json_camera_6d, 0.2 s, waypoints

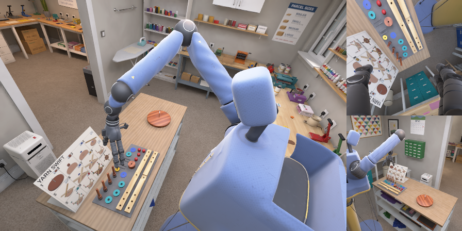R -324 194 833, -19 88 44, 65 45 -61, 152, tips 0 -92 177, 15 90 178, -15 90 178. Base. Camera 1093, 13 -75 -65
{"arm": {"position": [-0.324, 0.194, 0.833], "rotation": [0.732, -0.172, 0.659, 0.654, 0.448, -0.609], "gripper": 0.152, "thumb": [0.000, -0.092, 0.177], "index": [0.015, 0.090, 0.178], "middle": [-0.015, 0.090, 0.178]}, "base": [0.000, 0.000, 0.000]}

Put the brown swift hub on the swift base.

{"arm": {"position": [-0.308, 0.198, 0.877], "rotation": [0.844, -0.152, 0.514, 0.509, 0.526, -0.681], "gripper": 0.152, "thumb": [0.000, -0.092, 0.177], "index": [0.015, 0.090, 0.178], "middle": [-0.015, 0.090, 0.178]}, "base": [0.000, 0.000, 0.000]}
